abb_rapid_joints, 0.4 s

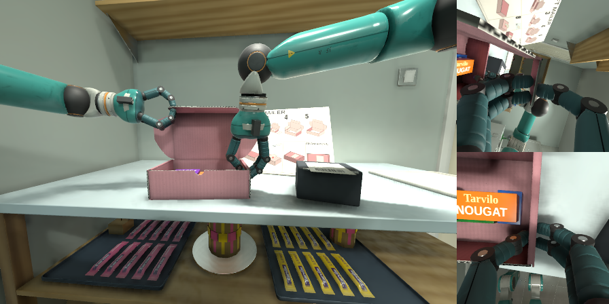R joints 121 60 -85 106 -94 78 -16, 550 -110 860, 24 0 -97, 0 -100 0, 4, tips 0 -11 144, 12 11 145, -12 9 145. L joints 102 67 -72 75 3 51 -82, 643 72 1021, 13 -99 -4, 22 -1 98, 2, tips 0 11 130, 12 -7 130, -12 -9 130. Torso joints 363. Base. Head -8 6. Camera 184 -12 947, 98 -14 -11, -14 -99 0
T_ROB_R: MoveAbsJ [120.9,60.0,-85.1,106.3,-94.3,77.6,-15.7], vmax, fine, tool0;
T_ROB_R: g_MoveTo 3.9;
T_ROB_R: Set_thumb [0.0,-11.3,143.9];
T_ROB_R: Set_index [11.5,10.9,144.8];
T_ROB_R: Set_middle [-11.5,8.6,144.9];
T_ROB_L: MoveAbsJ [101.6,66.5,-72.2,75.4,2.8,50.8,-82.4], vmax, fine, tool0;
T_ROB_L: g_MoveTo 2.0;
T_ROB_L: Set_thumb [0.0,11.0,129.6];
T_ROB_L: Set_index [11.5,-7.3,130.1];
T_ROB_L: Set_middle [-11.5,-9.0,130.3];
Set_torso [362.6];
Set_base [0.0,0.0,0.0];
Set_head [-7.9,6.1];

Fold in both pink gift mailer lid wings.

T_ROB_R: MoveAbsJ [120.8,60.1,-85.2,106.3,-94.4,77.6,-16.0], vmax, fine, tool0;
T_ROB_R: g_MoveTo 0.0;
T_ROB_R: Set_thumb [0.0,7.5,134.2];
T_ROB_R: Set_index [11.5,-3.1,138.8];
T_ROB_R: Set_middle [-11.5,-4.5,139.0];
T_ROB_L: MoveAbsJ [103.4,66.8,-74.0,75.1,3.0,51.1,-75.9], vmax, fine, tool0;
T_ROB_L: g_MoveTo 18.3;
T_ROB_L: Set_thumb [0.0,20.5,129.3];
T_ROB_L: Set_index [11.5,-15.5,130.1];
T_ROB_L: Set_middle [-11.5,-15.8,130.1];
Set_base [-0.1,0.0,0.0];
